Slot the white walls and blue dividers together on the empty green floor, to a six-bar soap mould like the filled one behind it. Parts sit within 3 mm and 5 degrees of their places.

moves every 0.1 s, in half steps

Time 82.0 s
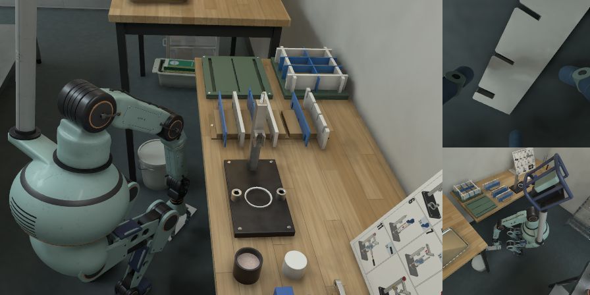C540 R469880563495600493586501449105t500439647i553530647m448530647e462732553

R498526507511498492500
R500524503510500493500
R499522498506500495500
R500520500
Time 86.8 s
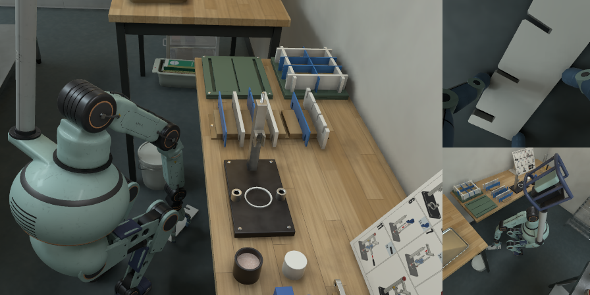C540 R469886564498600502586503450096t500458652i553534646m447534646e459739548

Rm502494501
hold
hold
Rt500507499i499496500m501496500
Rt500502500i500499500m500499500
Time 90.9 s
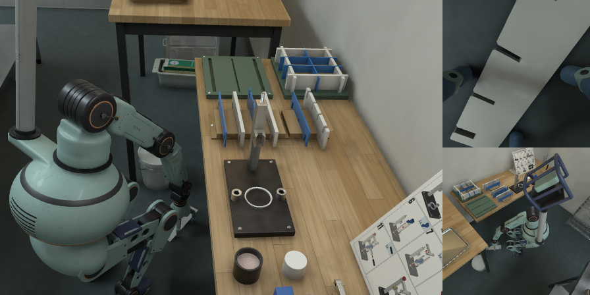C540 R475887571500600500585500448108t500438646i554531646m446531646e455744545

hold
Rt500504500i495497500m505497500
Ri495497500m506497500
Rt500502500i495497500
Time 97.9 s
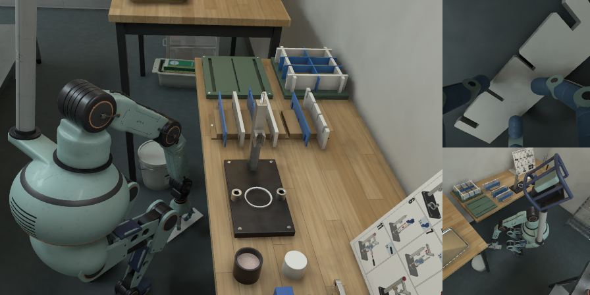C540 R475881571499600501585501448051t500461646i527510644m471515645e460736550

Rt500513498i489498498m512494496
Rt500511498i489498498m512495497
Rt500502501i501502503m499501503
Rt500500502i503502504m498501504
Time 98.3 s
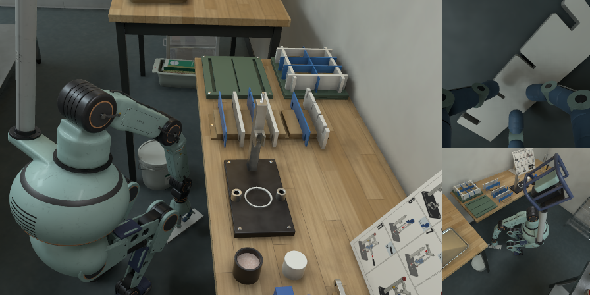C540 R475881571499600501585501448036t500469645i520512644m479512645e461735551

Rt500500502i502501503m498501503
Rt500503501i498499501m502499501
Rt500494501i497498501m503498501
Rt500490501m503498500
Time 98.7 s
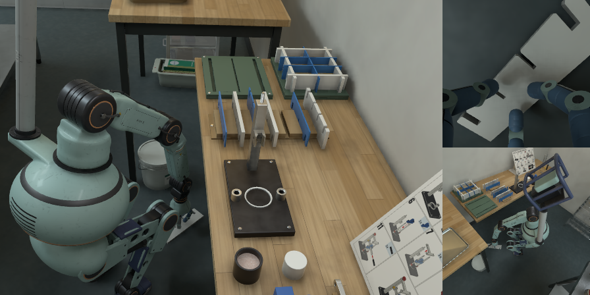C540 R475881571499600501585501448037t500467647i520511647m480512647e461735551

Rt500490501i498499500
Rt500490501
Rt500490501
Rt500490500m501500500
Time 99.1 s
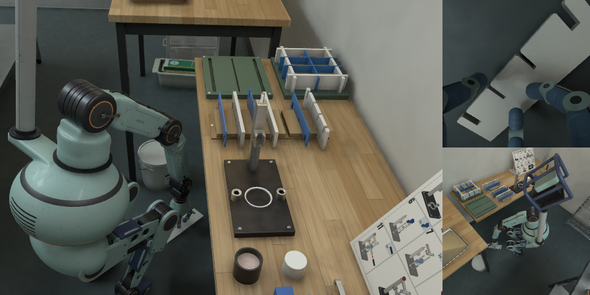C540 R475881571499600501585501448044t500453648i518511647m481511647e461735551

Rt500490500
Rt500489499
Rt500489499
Rt500491499
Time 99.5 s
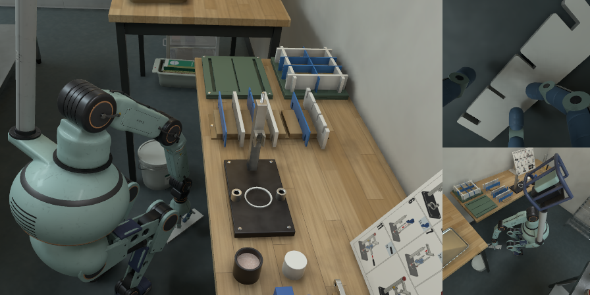C540 R475881571499600501585501448052t500440647i518511647m482511647e461735551

Rt500494500
Rt500496500
Rt500496500
Rt500493500
R506502495500506500500
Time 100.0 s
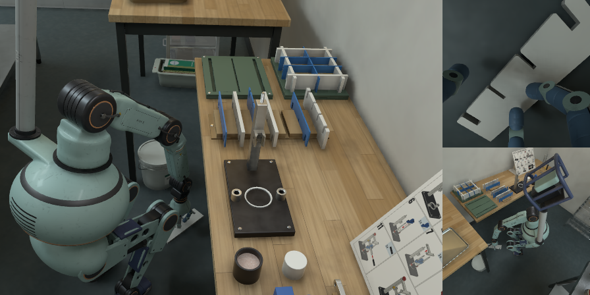C540 R475881571499600501585501448057t500433647i518511647m482511647e461735551

R516504488500514500500t500494500
R521504484500518500500t500494499
R521504484501518502500t500494499
R521504484501518502500t500495499
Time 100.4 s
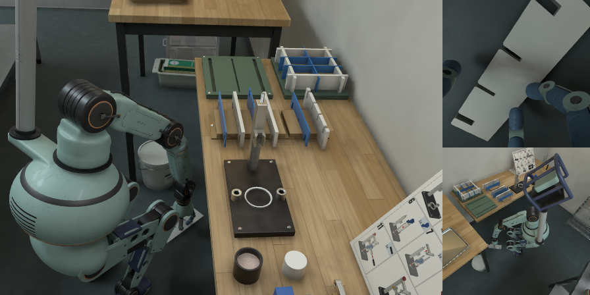C540 R479882568499600501579502438062t500424647i518511647m482511647e463736548

R521504484500518500500t500497500
R514504489500512500500
hold
hold
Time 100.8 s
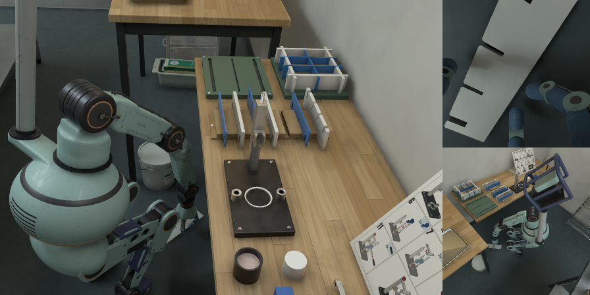C540 R482883566498600502573502432065t500421646i518511647m482511647e464738546

hold
R500510500
R501520502
R501522502
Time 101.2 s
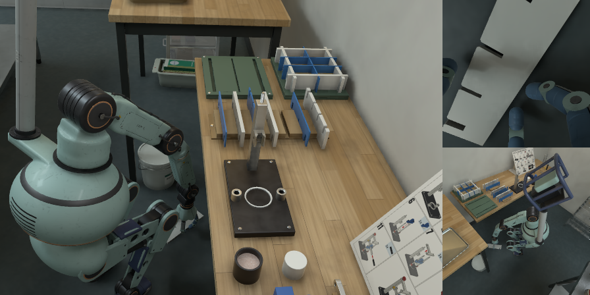C540 R482885566498600501573502432065t500421646i518511647m482511647e462741543

R500516500
hold
hold
hold
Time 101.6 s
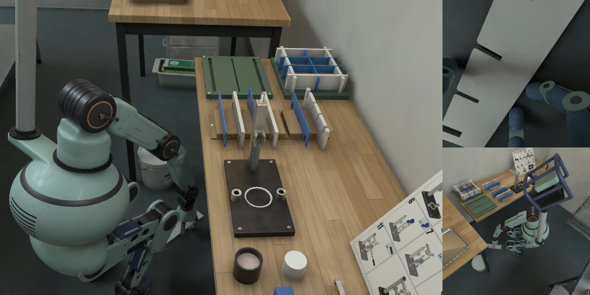C540 R482887566498600501573502432064t500421646i518511647m482511647e460744541

R500502500t500515502
Rt500526505
Rt500526503
Rt500526501
